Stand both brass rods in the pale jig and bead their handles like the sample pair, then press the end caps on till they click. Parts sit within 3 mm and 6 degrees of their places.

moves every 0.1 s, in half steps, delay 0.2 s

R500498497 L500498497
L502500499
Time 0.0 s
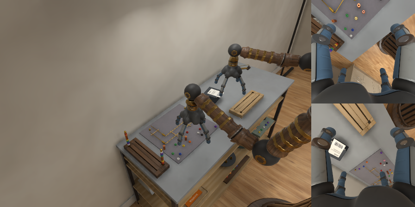C539 R605731566500600500429500429195t500390679i609500679m500609679r391500679e700668524 L525729463500600500571500571195t500610679i610500679m500390679r390500679e594692391

L504500505
L507502512
L513506523501500502500e490496503
L520510530e487496500
L525512537503498500500e487496503
L528514541e485496504
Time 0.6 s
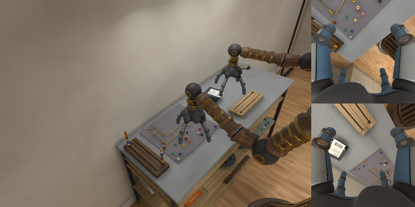C539 R605731566500600500429500429195t500390679i609500679m500609679r391500679e700668524 L527730466500600500571500571195t500610679i610500679m500390679r390500679e593691392

L533518540503500500500e484494503
L537522542503498500500e486494501
L539526538e486494501
L539526533502498499500e484496500
L539528525502498499500e484496500
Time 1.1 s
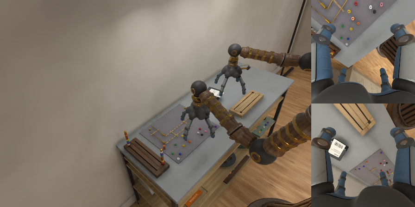C539 R605731566500600500429500429195t500390679i609500679m500609679r391500679e700668524 L535735478499600501569500572195t500610679i610500679m500390679r390500679e590691392

L536528519502498499500e486496499
L533524515502498499500e487496500
L526520510499498498500e488496502
L521516504499498498500e490496503
L511510501e493496501
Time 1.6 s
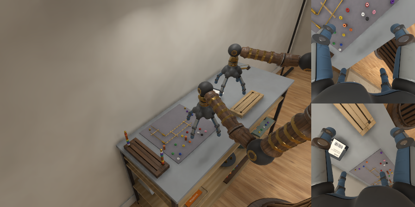C539 R605731566500600500429500429195t500390679i609500679m500609679r391500679e700668524 L546743486499600500568500573195t500610679i610500679m500390679r390500679e588690391

L504504499e494496502
hold
L502498496
hold
hold
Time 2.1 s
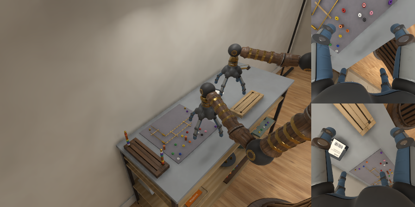C539 R605731566500600500429500429195t500390679i609500679m500609679r391500679e700668524 L549746487500600500567500574195t500610679i610500679m500390679r390500679e587690390

hold
hold
L498496494
hold
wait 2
Li503500499r497500499
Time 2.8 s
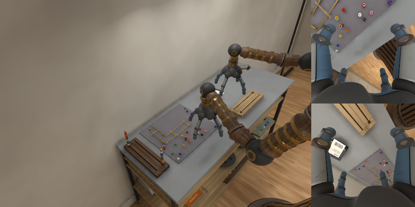C539 R605731566500600500429500429195t500390679i609500679m500609679r391500679e700668524 L548746487500600500567500574195t500610679i610500679m500390679r390500679e587690390

Li513500495r487500495
Li523500489r477500489
Li529500483r471500483
Li523500484r477500484
L502498496i514500489
Li507500494r493500494
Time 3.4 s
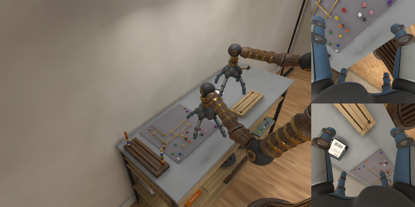C539 R605731566500600500429500429195t500390679i609500679m500609679r391500679e700668524 L548746487500600500567500574195t500610679i636500666m500390679r364500666e587690390

hold
Lt500499500m500501500
R503488495498496501500t500506500i494500500m500494500r506500500 L500488497t500494500m500506500
R505472493494488502500t500512500i489500500m500489500r511500500 L500470497t500489500m500512500
R508450491489478506500t500511500i489500500m500489500r511500500 L500448497t500489500m500511500
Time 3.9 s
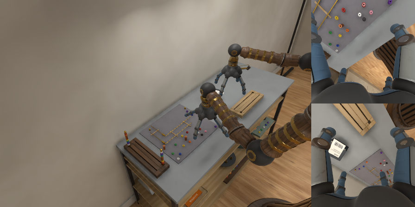C539 R605731566500600500430500429195t500391679i609500679m500609679r391500679e700668524 L549745486500600500567500574195t500609679i646500658m500391679r354500657e587690390

R511430488484468508500t500509500i489500500m500489500r511500500 L500428497t500491500m500511500
R513432487484468508500t500506500i489500500m500489500r511500500 L500430497t500494500m500511500
R508450491488476504500t500505500i489500500m500489500r511500500 L502450496t500495500m500511500
R505464493491484502500t500505500i489500500m500489500r511500500 L499464496t500495500m500511500
R504468492491486502500t500507500i489500500m500489500r511500500e500476523 L497466497t500493500m500511500
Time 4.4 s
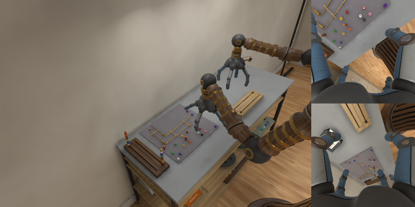C539 R607717564495599488449487415165t500406679i591500679m500591679r409500679e704664528 L549730487500600500567500574165t500594679i646500658m500409679r354500657e585689392

R505466493491484505500t500508500i489500500m500489500r511500500e507468528 L499464498t500492500m500511500e469486507
R508464494491484505500t500508500i489500500m500489500r511500500e508464529 L502464499t500492500m500511500e441476494
R508460491491484505500t500508500i489500500m500489500r511500500e506458533 L500458497t500492500m500511500e414464483
R507456489490480503500t500509500i489500500m500489500r511500500e506452536 L499454493t500492500m500512500e405458482
R505452491488478504500t500509500i488500500m500488500r512500500e506446539 L499452493t500492500m500512500e410454488
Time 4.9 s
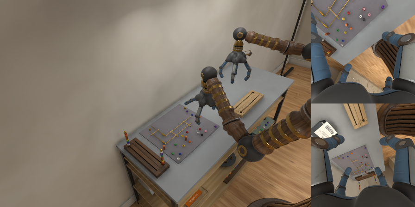C539 R608707563494598479463479410138t500417679i575500679m500575679r425500679e706658534 L549720487499600500567500574138t500583679i646500658m500425679r354500657e578686392

R508448491487476506500t500509500i488500500m500488500r512500500e506442539 L499448496500498497500t500492500m500512500e417450493
R512432490484470508500t500509500i488500500m500488500r512500500e507422546 L499430496t500492500m500512500e408434498
R514416486479462509500t500511500i487500500m500487500r513500500e504402553 L500410497t500490500m500512500e399416502
R514412486479460509500t500512500i487500500m500487500r513500500e498398548 L500402497t500489500m500513500e403408507
R513420487480462511500t500512500i487500500m500487500r513500500e492408540 L499402496t500488499m500513495e415408512
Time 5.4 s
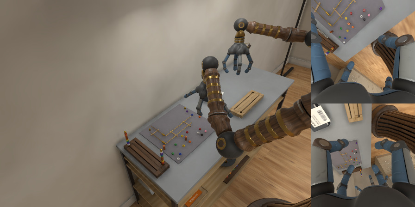C539 R611692560496594466488466407107t500431679i558500679m500558679r442500679e710642544 L549704487499600500567501575108t500570679i646500658m500443679r354500657e554673388

R508438491485472507500t500513500i487500500m500487500r513500500e487424529 L499406496t500488499m500513490e429412514
R507456492490482503500t500513499i487500499m500487499r513500499e485442520 L500412497t500488500m500511488e443418515
R504476492494490502500t500513499i494500499m500494499r506500499e488468510 L502432499t500489500m500512488e453430512
Rt500513500i494500500m500494500r506500500e488490504 L502454499t500489496m500511493e464442506
Rt500512500i497500500m500497500r503500500 L500476497t500488490m500511496e480466504
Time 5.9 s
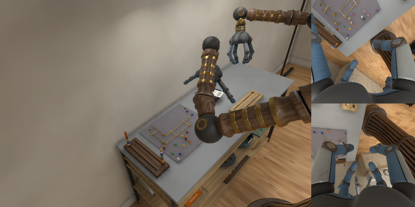C539 R613675557501588453516454413068t500451679i538500679m500539679r462500679e711619554 L548679486499600500567500575069t500552679i646500658m500463668r354500657e533650390

Rt500506498i488500496m500488496r512500496 L500490497t500489488m500510499
Rt500501500i499500500m500499500r501500500 Lt500488488m500512499
Rt500504499i494500498m500494498r506500498 Lt500489493m500505500
Rt500515495i483500492m500483492r517500492 Lm500505500
Rt500502500i503500501m500503501r497500501 Lt500495499m500504500
